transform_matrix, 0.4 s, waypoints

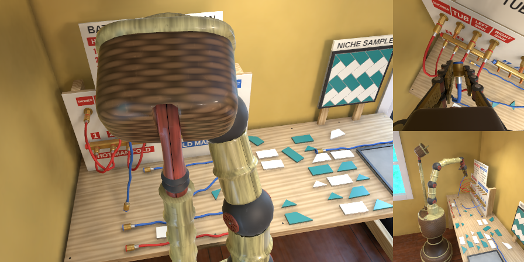R 651 202 456, 38 12 -92, 31 -95 0, 22. Base. Camera -318 268 1057, 73 -27 -62, -37 -93 -3
matrix: 0.873 0.312 0.375 0.651 0.287 -0.950 0.122 0.202 0.395 0.002 -0.919 0.456; gripper: 0.022
base: 0.000 0.000 0.000

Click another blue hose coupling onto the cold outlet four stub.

matrix: 0.898 0.225 0.378 0.633 0.208 -0.974 0.087 0.079 0.388 0.001 -0.922 0.357; gripper: 0.000
